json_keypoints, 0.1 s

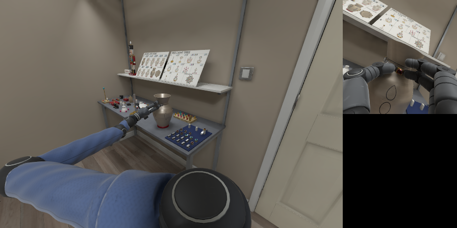R 491 -988 966, -41 -87 28, -78 49 38, 21, tips 0 -23 158, 15 20 160, -15 21 160. Base. Head -72 22. Camera 84 -94 1285, 28 -88 -38, -95 -31 0
{"arm": {"points": [539.9, -883.5, 932.5, 506.9, -997.8, 958.2, 474.6, -977.5, 973.8], "thumb": [0.0, -22.9, 158.4], "index": [15.2, 20.5, 159.8], "middle": [-15.2, 21.1, 160.3]}, "base": [0.0, 0.0, 0.000], "head": [-1.259, 0.390]}

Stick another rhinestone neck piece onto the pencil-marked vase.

{"arm": {"points": [538.9, -884.7, 934.1, 504.6, -998.8, 959.2, 472.5, -978.4, 974.6], "thumb": [0.0, -23.3, 158.7], "index": [15.2, 20.2, 159.6], "middle": [-15.2, 21.2, 159.5]}, "base": [0.0, 0.1, 0.000], "head": [-1.258, 0.390]}
